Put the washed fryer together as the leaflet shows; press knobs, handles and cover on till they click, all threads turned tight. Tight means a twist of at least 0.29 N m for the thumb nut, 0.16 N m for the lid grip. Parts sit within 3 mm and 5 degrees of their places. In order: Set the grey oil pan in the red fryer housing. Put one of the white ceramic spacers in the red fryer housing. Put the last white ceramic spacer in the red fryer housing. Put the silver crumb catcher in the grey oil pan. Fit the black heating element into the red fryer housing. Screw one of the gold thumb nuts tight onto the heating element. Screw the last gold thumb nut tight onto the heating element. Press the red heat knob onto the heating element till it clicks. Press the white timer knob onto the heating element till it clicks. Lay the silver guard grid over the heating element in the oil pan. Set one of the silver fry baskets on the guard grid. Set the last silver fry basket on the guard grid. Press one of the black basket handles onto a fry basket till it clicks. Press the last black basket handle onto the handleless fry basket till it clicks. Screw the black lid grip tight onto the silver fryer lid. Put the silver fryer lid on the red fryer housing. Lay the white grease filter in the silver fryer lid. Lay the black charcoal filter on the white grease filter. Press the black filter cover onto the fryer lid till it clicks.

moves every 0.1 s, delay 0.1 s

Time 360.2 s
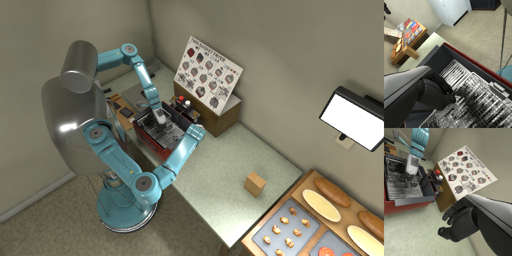C552 R507749430500600500523500597018t516530625i522563625m504563625e461706348 L451795492484597517437477574000t515460623i521449624m504449624e410719561

L500501500
L500503500
L500505500
L500505500
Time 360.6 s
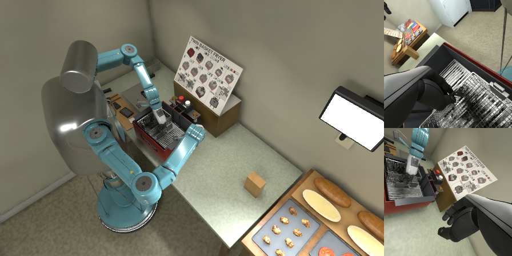C552 R507749430500600500523500597018t516530625i522563625m504563625e461706348 L451797492485598516437478574000t515460623i521449624m504449624e409720562

hold
hold
Lt505455470m502520487
hold
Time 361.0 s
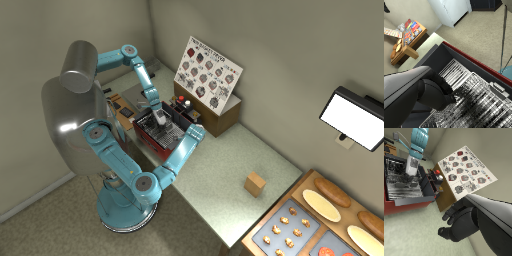C552 R507749430500600500523500597018t516530625i522563625m504563625e461706348 L451798492485598516437478574000t515460623i521449624m504449624e409721561

L500500500500500500500t502464480i498521489m501515490
L500501500499500499500t500487495i499507497m501505497
L499501501t500501500i500499500m499500500
L499500501498500499500t500501500i500499500m499499500
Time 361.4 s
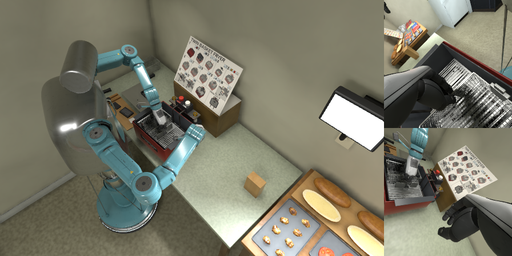C552 R507749430500600500523500597018t516530625i522563625m504563625e461706348 L451798492486598515436479574000t515461624i521448624m505449625e409721562

L499499500497500498500t500501500i500498500m499498500
L500498500497500497500t500501500i500498500m500498500
L500495501498500498500t500505500i500494500m500492500
L500491500499500499500t500506500i500493500
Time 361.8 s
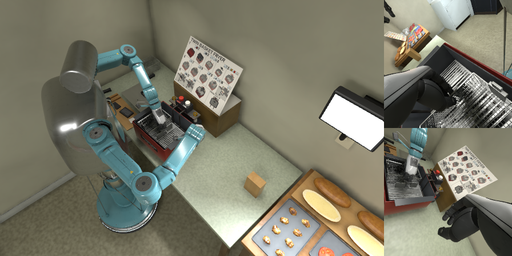C552 R507749430500600500523500597018t516530625i522563625m504563625e461706348 L451798492489599511436484575003t515464624i521445625m504446625e407722564

L500487500t500504500i500495500
L499483500t500501500
L499480500i500499501
L500479500
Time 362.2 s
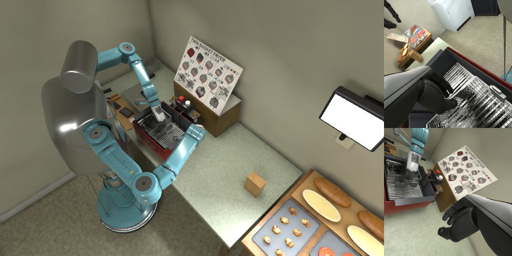C552 R507749430500600500523500597018t516530625i522563625m504563625e461706348 L451791492489599511436485575014t515468624i521440625m504439625e406719565

L500482500
L501489501
L500496500
hold
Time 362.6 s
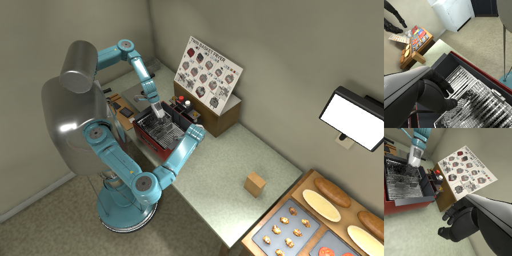C552 R507749430500600500523500597018t516530625i522563625m504563625e461706348 L451785492489599511436485575014t515468624i521439626m504439625e406715566

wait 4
L501500500
hold
hold
hold
L499497504500495500500t500506500i500494500m501494500e497495503
L498493509500489500500t500508500i500492500m501491500
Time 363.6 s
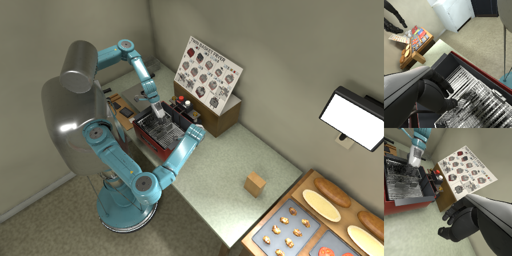C552 R507749430500600500523500597018t516530625i522563625m504563625e461706348 L451785492489599511435485575014t515468624i521439626m504439625e406715566

L498490517500482500500
R500500500 L496489523500475501500
L496490526501471501500
L496493526501471501500
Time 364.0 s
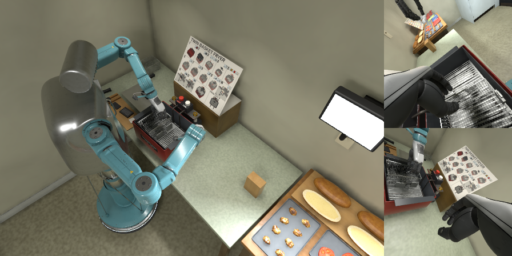C552 R507749430500600500523500597018t516530625i522563625m504563625e461705348 L450781500486599507416484552030t515475624i521431626m505430625e401713570

L496495526501471501500
L495496526500471501500e487498508
L495496526500470501500
L496496526500470501500
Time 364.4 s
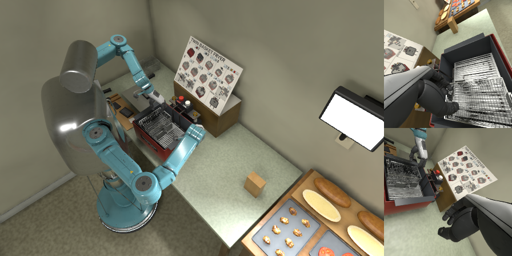C552 R507749430500600500523500597018t516530625i522563625m504563625e461705348 L448779511483599500402483512030t515476624i521431626m505430625e394713575

L496496526500471502500
L495497527500471502500
L495499527500471502500
L495500526500471501500e493497504
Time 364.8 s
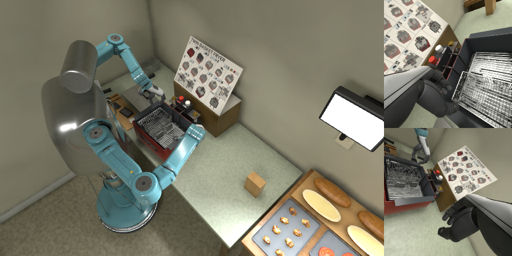C552 R507749430500600500523500597018t516530625i522563625m504563625e461705348 L446777522482598492407481470030t515476624i521431626m505430625e390713577

L495501525500471501500e494498503
L495502524500473501500
L497502515500483501500
hold
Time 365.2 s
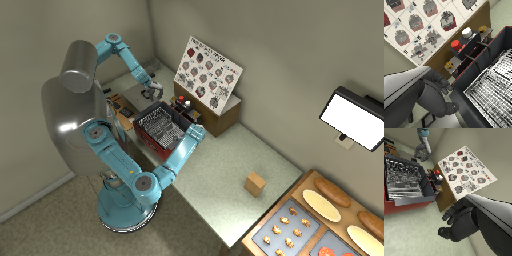C552 R507749430500600500523500597018t516530625i522563625m504563625e461705348 L444778532485598485426479436030t515476624i521431626m505430625e386713579

hold
hold
L500500500 B500501500
B498509500
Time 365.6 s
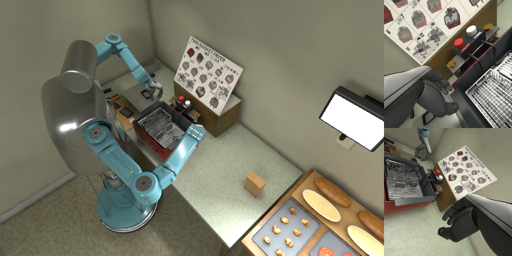C552 R507749429500600500523500597018t516530625i522563625m504563625e461705348 L444778532485598485427479435030t515476624i521431626m505430625e386714579

B494524499
B490538498
B487545498
B488544498
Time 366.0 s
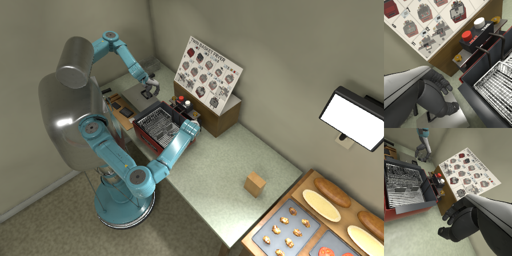C552 R499749438500600500523500597018t516530625i522563625m504563625e455705355 L436778541485598485427479435030t515476624i521431626m505430625e380714586

B491536498
B495520499
hold
hold
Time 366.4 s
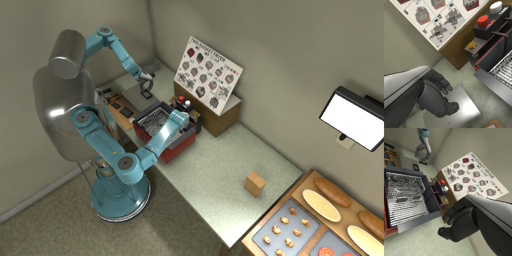C552 R489749449500600500524500597018t516530625i522563625m504563625e444705367 L427778552485598485427479435030t515476624i521431626m505430625e370714598

hold
hold
hold
hold
